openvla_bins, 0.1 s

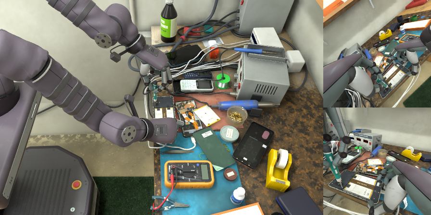R 8 67 914, 3 15 99, 100 -7 -2, 40, tips 13 3 134, 15 81 134, 7 35 80, -9 32 70, -22 32 62. L -23 -64 901, 1 69 72, -98 -13 13, 3, tips 14 -33 139, 24 -49 139, 7 -54 141, -9 -29 61, -22 -33 54. Camera 1549, 1 -63 -78

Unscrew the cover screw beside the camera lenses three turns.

128 128 128 128 128 128 87 128 128 128 128 128 128 128 128 128 128 128 128 128 128 128 128 129 128 129 122 122 0 128 128 128 128 128 128 128 128 128 128 128 128 128 128 128
